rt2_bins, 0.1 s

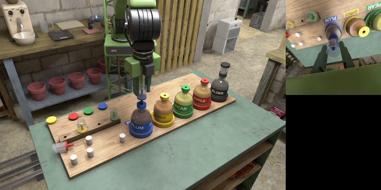R 925 75 197, 0 0 -100, -49 87 0, 34. Base. Camera 1564 29 638, -82 6 -58, 6 100 2

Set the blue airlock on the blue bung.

0 127 128 126 128 128 128 254 128 128 128
